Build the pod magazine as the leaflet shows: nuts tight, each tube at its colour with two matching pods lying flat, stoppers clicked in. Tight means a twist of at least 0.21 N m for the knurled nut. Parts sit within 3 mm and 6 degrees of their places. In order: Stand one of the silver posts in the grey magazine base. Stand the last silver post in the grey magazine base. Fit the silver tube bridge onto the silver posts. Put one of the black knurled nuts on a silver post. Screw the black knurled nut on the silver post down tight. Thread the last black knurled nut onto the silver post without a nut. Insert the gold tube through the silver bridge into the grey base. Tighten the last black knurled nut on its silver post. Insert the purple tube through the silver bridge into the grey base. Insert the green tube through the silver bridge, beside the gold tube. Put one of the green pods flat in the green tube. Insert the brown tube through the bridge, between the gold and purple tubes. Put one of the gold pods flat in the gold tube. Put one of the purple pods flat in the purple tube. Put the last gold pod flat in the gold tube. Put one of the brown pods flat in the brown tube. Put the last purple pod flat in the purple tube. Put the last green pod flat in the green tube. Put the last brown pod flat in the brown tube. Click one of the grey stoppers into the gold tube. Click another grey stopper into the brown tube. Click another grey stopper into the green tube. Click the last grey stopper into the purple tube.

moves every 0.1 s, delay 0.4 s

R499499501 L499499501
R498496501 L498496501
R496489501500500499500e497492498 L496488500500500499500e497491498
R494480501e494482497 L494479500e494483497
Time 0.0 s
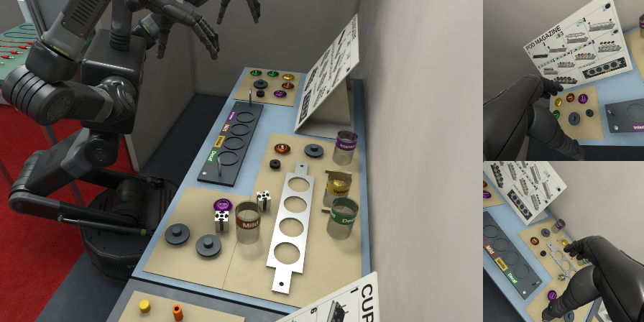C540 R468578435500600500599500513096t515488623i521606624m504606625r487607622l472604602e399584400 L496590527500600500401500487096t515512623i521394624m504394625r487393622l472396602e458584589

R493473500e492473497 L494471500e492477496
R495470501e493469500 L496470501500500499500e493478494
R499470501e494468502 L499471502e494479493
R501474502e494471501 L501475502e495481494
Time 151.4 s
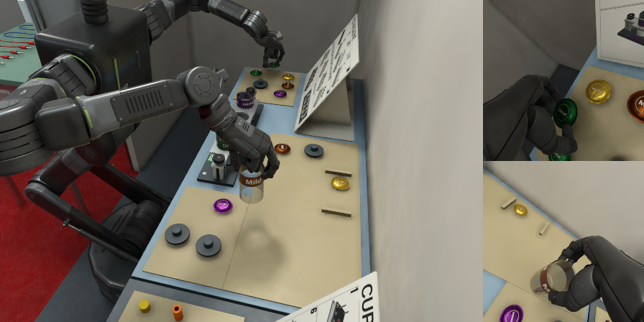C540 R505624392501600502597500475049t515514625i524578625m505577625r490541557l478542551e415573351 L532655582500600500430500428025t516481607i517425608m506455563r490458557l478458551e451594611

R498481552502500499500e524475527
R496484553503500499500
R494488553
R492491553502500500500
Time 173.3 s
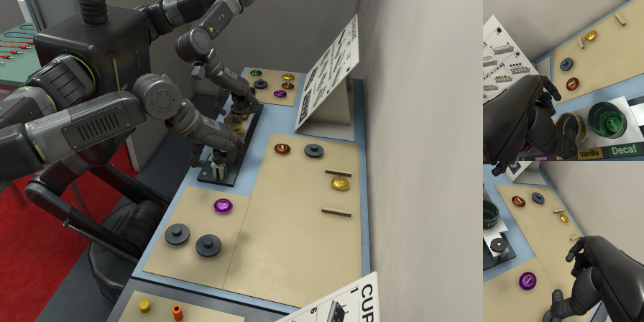C540 R486626393500600500596500527034t515513611i515581612m506544574r490540566l479539559e396584346 L496632458500600500400500501034t516487611i515419612m506456573r490460563l478461557e497568532

R499546502 L529501554500503500500
R499529501 L528502554500503500500e474514555
R499511501e503500500 L527503554500503500500e471513551
L525505554500503499500
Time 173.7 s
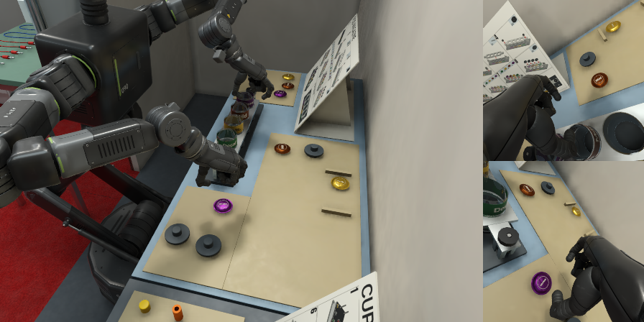C540 R487645397500600500596500528035t515513611i515581612m506544574r490540566l479539559e399587345 L509632479500600500400500505034t515487611i515419612m506456574r490460566l478461559e494570559

L524507555500503499500
L523510555500503500500
L521511554500503500500
L517511547
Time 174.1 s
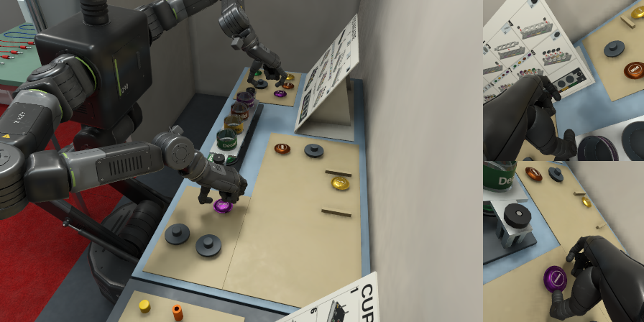C540 R487658397500600500596500528035t515513611i515581612m506544575r490540566l479539559e402591345 L520633500499600500401500510034t515487611i515419612m506456574r490460566l478461560e484576582

L514511541501502499500
L512510536501502499500
L511511536500502500500e481507514
L511511535500502500500
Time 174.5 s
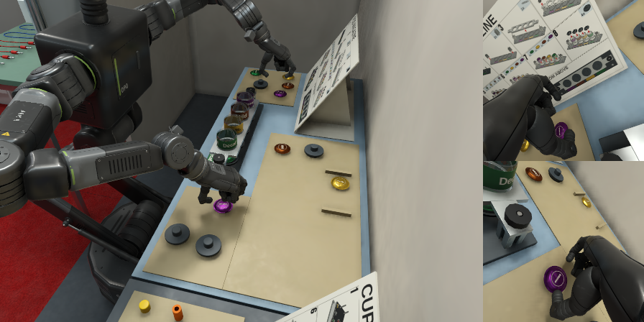C540 R487658397500600500596500527035t515513611i515581612m506544575r490540566l479539559e402590345 L530637522500600499401500514034t515487611i515419612m506456574r490460566l478461560e471585598

L511511535500502500500
L510513535500502500500
L510512536
L511512536500502499500
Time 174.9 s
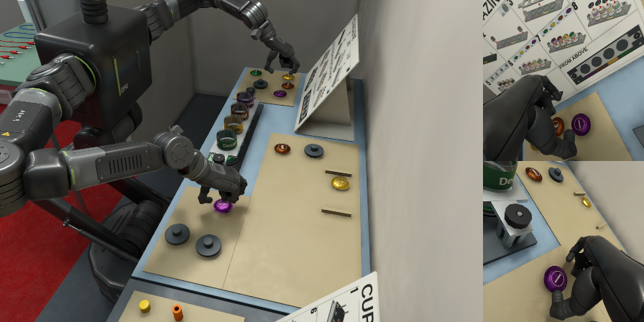C540 R487658397500600500596500527035t515513611i515581612m506544575r490540566l479539559e402590345 L535642538500600500401500517034t515487611i515419612m506456574r490460566l478461560e462589605

L511512535500502499500
L510513535500502500500
L510514534500502500500
L510517534
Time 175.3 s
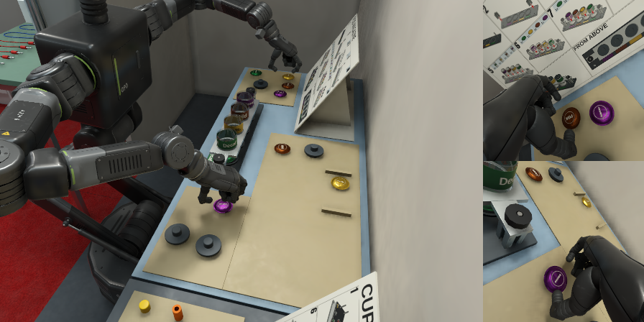C540 R487658397500600500596500527035t515513611i515581612m506544575r490540566l479539559e402590345 L540647552499600500402499520034t515487611i515419612m506456574r490460566l478461560e456592608

L509519530500501499500
L505512518
L501504507
hold
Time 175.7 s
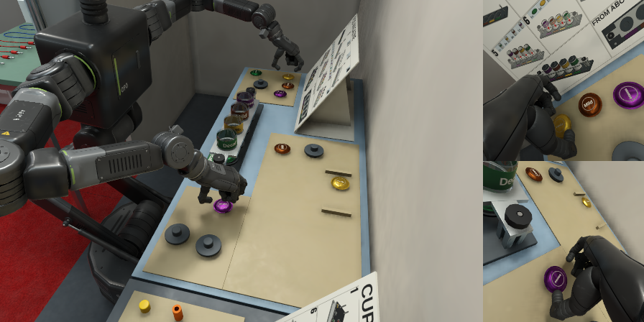C540 R487658397500600500596500527035t515513611i515581612m506544575r490540566l479539559e402590346 L545653567500600500403500523034t515487611i515419612m506456574r490460566l478461560e453594610

hold
hold
hold
L500499499
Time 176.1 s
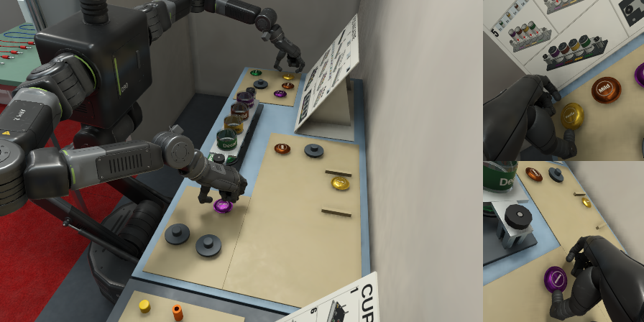C540 R487658398500600500596500527035t515513611i515581612m506544575r490540566l479539559e402590346 L547658575500600500403500524034t515487611i515419612m506456574r490460566l478461560e452595610

R500500498 L500499497
hold
L499499498
hold
hold
